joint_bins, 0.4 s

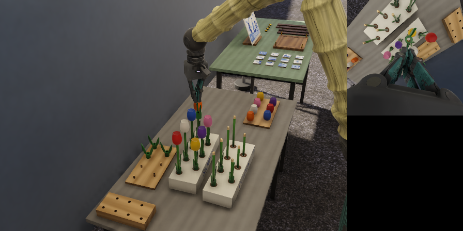R joints 158 6 -45 108 15 -53 26, 536 -619 381, 1 0 -100, 98 18 1, 3. Torso joints 617. Base. Camera 619 574 1043, 1 -85 -53, -100 3 -5

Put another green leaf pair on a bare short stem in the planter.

132 108 102 167 152 140 140 0 128 128 128 128
